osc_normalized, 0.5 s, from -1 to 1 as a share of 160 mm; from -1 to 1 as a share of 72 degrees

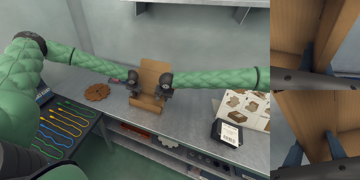R 707 23 69, 26 0 -97, 7 100 2, 44. L 730 232 26, 26 -2 -97, 7 100 0, 9. Base. Camera 143 30 652, 69 24 -69, 33 -95 0

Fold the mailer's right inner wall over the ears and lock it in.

[-0.003, -0.028, -0.205, -0.011, 0.001, -0.002, 0.48, 0.001, -0.003, 0.000, 0.000, 0.000, 0.000, 1.00, 0.000, 0.000, 0.000]
